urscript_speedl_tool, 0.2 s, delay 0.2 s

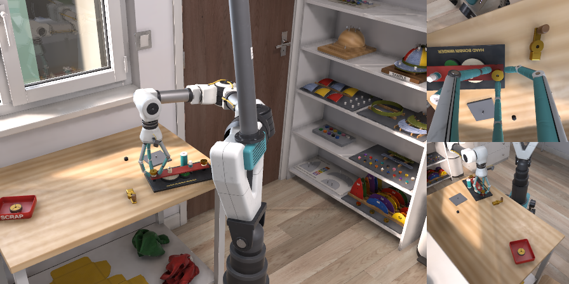R -231 1017 1585, 0 100 0, -99 0 15, 36, tips 0 -24 200, 21 12 200, -21 12 200. Base. Camera 1854, 0 49 87, 100 -1 0

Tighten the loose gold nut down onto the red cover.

speedl(in_tool([0.000, 0.000, 0.000, 0.00, 0.00, 0.00]), a=5)
rq_move(203)
set_thumb([0.000, 0.000, 0.000])
set_index([0.000, 0.000, 0.000])
set_middle([0.000, 0.000, 0.000])
set_base([0.000, 0.000, 0.00])
